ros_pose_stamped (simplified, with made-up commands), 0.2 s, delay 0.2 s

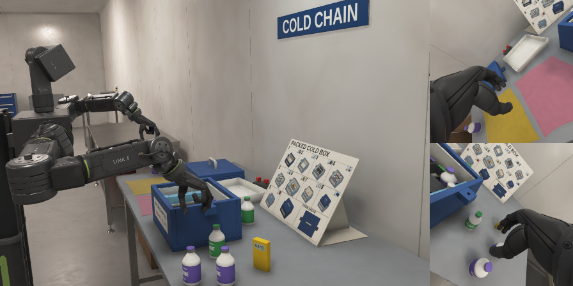R 423 -441 187, 1 0 -100, 100 1 1, 38, tips 13 14 104, 20 64 105, 5 65 105, -8 34 55, -18 32 50. L 446 293 259, 0 0 -100, -100 0 0, 34, tips 12 -16 104, 20 -62 105, 5 -63 105, -8 -34 55, -18 -33 50. Base. Camera 129 -1454 563, 33 93 -18, 94 -34 -4
right_pose: {position: {x: 0.4229, y: -0.4407, z: 0.1871}, orientation: {x: 0.703, y: 0.711, z: 0.003, w: 0.001}}
right_gripper: {position: 0.0378}
right_thumb: {thumb_x: 0.0125, thumb_y: 0.0141, thumb_z: 0.1043}
right_index: {index_x: 0.0199, index_y: 0.0643, index_z: 0.1051}
right_middle: {middle_x: 0.0049, middle_y: 0.0647, middle_z: 0.1054}
right_ring: {ring_x: -0.0083, ring_y: 0.0339, ring_z: 0.0550}
right_little: {little_x: -0.0184, little_y: 0.0324, little_z: 0.0503}
left_pose: {position: {x: 0.4457, y: 0.2935, z: 0.2589}, orientation: {x: 0.706, y: -0.708, z: -0.001, w: 0.002}}
left_gripper: {position: 0.0338}
left_thumb: {thumb_x: 0.0125, thumb_y: -0.0162, thumb_z: 0.1041}
left_index: {index_x: 0.0202, index_y: -0.0625, index_z: 0.1047}
left_middle: {middle_x: 0.0053, middle_y: -0.0628, middle_z: 0.1049}
left_ring: {ring_x: -0.0080, ring_y: -0.0343, ring_z: 0.0553}
left_little: {little_x: -0.0180, little_y: -0.0330, little_z: 0.0498}
base: {forward: 0.0000, left: 0.0000, turn_left: 0.000}

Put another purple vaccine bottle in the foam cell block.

right_pose: {position: {x: 0.3951, y: -0.4895, z: 0.1553}, orientation: {x: 0.704, y: 0.710, z: 0.001, w: 0.000}}
right_gripper: {position: 0.0379}
right_thumb: {thumb_x: 0.0126, thumb_y: 0.0139, thumb_z: 0.1043}
right_index: {index_x: 0.0198, index_y: 0.0643, index_z: 0.1051}
right_middle: {middle_x: 0.0049, middle_y: 0.0644, middle_z: 0.1046}
right_little: {little_x: -0.0182, little_y: 0.0324, little_z: 0.0504}
left_pose: {position: {x: 0.4457, y: 0.2936, z: 0.2587}, orientation: {x: 0.706, y: -0.708, z: -0.002, w: 0.001}}
left_gripper: {position: 0.0339}
left_thumb: {thumb_x: 0.0126, thumb_y: -0.0164, thumb_z: 0.1041}
left_index: {index_x: 0.0202, index_y: -0.0623, index_z: 0.1046}
left_middle: {middle_x: 0.0053, middle_y: -0.0627, middle_z: 0.1049}
left_ring: {ring_x: -0.0080, ring_y: -0.0343, ring_z: 0.0554}
left_little: {little_x: -0.0178, little_y: -0.0330, little_z: 0.0498}
